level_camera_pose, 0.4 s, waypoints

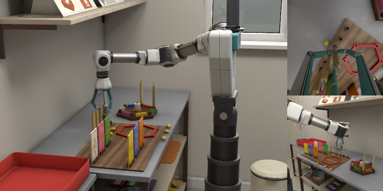R -208 706 2161, 0 100 0, 98 0 -20, 11, tips 0 -10 199, 11 7 200, -12 5 200. Base. Camera 793, 0 27 96, 100 1 0
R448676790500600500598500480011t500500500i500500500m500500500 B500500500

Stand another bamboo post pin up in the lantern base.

R448667792500600500598500480000t500508497i492493497m508494497
